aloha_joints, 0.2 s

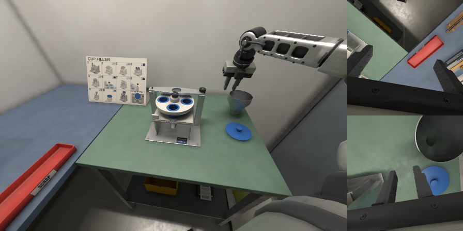R joints 119 67 -115 81 -89 82 42, 501 -476 203, 22 -12 -97, -49 -87 -1, 30. L joints -14 143 63 94 -32 111 -127, 287 184 475, 0 0 -100, 0 100 0, 110. Torso joints 425. Base. Head -22 40. Camera 119 -31 458, 71 -28 -64, -37 -93 0
[-0.253, 2.490, 1.096, 1.641, -0.552, 1.931, -2.215, 1.00, 2.070, 1.177, -2.005, 1.416, -1.558, 1.432, 0.726, 0.27, 0.425, 0.000, 0.000, 0.000, -0.378, 0.697]

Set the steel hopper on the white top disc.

[-0.254, 2.489, 1.095, 1.644, -0.553, 1.928, -2.215, 1.00, 2.048, 1.268, -2.019, 1.385, -1.519, 1.299, 0.284, 0.27, 0.426, 0.000, 0.000, 0.000, -0.379, 0.697]
